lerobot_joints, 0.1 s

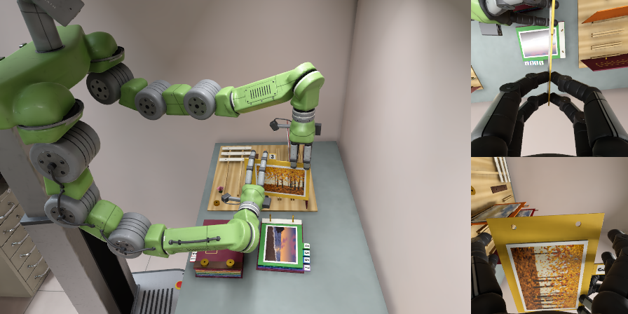R joints 10 -16 50 66 119 -99 -49, 540 -27 248, 31 95 0, 0 0 100, 126, tips 18 -88 138, 18 88 138, -18 88 138, -18 -88 138. L joints -24 75 9 28 125 145 39, 655 -72 314, -1 -5 -100, 31 95 -5, 0, tips 19 7 145, 18 -6 146, -18 -6 146, -18 6 146. Torso joints 684. Base. Camera 465 -847 904, 0 82 -57, 100 -5 -7
{"right_j1.pos": 10.1, "right_j2.pos": -15.8, "right_j3.pos": 50.0, "right_j4.pos": 66.3, "right_j5.pos": 118.9, "right_j6.pos": -98.8, "right_j7.pos": -49.4, "right_grip.pos": 100, "right_thumb_x.pos": 18.3, "right_thumb_y.pos": -88.1, "right_thumb_z.pos": 137.6, "right_index_x.pos": 18.4, "right_index_y.pos": 87.6, "right_index_z.pos": 137.5, "right_middle_x.pos": -18.4, "right_middle_y.pos": 87.6, "right_middle_z.pos": 138.1, "right_ring_x.pos": -18.4, "right_ring_y.pos": -88.2, "right_ring_z.pos": 137.6, "left_j1.pos": -24.1, "left_j2.pos": 75.2, "left_j3.pos": 9.1, "left_j4.pos": 27.8, "left_j5.pos": 124.9, "left_j6.pos": 145.3, "left_j7.pos": 39.3, "left_grip.pos": 0, "left_thumb_x.pos": 18.5, "left_thumb_y.pos": 6.7, "left_thumb_z.pos": 145.5, "left_index_x.pos": 18.4, "left_index_y.pos": -5.9, "left_index_z.pos": 146.1, "left_middle_x.pos": -18.4, "left_middle_y.pos": -6.4, "left_middle_z.pos": 145.7, "left_ring_x.pos": -18.4, "left_ring_y.pos": 6.0, "left_ring_z.pos": 146.2, "t1.pos": 683.8, "forward.pos": 0.0, "left.pos": 0.0, "turn_left.pos": 0.0}

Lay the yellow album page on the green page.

{"right_j1.pos": 9.9, "right_j2.pos": -15.9, "right_j3.pos": 50.0, "right_j4.pos": 66.3, "right_j5.pos": 118.8, "right_j6.pos": -98.6, "right_j7.pos": -49.5, "right_grip.pos": 100, "right_thumb_x.pos": 18.3, "right_thumb_y.pos": -88.9, "right_thumb_z.pos": 137.3, "right_index_x.pos": 18.4, "right_index_y.pos": 87.6, "right_index_z.pos": 137.5, "right_middle_x.pos": -18.4, "right_middle_y.pos": 87.5, "right_middle_z.pos": 138.1, "right_ring_x.pos": -18.4, "right_ring_y.pos": -87.9, "right_ring_z.pos": 138.1, "left_j1.pos": -23.9, "left_j2.pos": 74.9, "left_j3.pos": 9.5, "left_j4.pos": 27.7, "left_j5.pos": 124.7, "left_j6.pos": 145.6, "left_j7.pos": 38.9, "left_grip.pos": 0, "left_thumb_x.pos": 18.5, "left_thumb_y.pos": -5.0, "left_thumb_z.pos": 139.2, "left_index_x.pos": 18.4, "left_index_y.pos": 12.4, "left_index_z.pos": 136.5, "left_middle_x.pos": -18.4, "left_middle_y.pos": 11.6, "left_middle_z.pos": 135.9, "left_ring_x.pos": -18.4, "left_ring_y.pos": -13.1, "left_ring_z.pos": 136.2, "t1.pos": 683.8, "forward.pos": 0.0, "left.pos": 0.0, "turn_left.pos": 0.0}
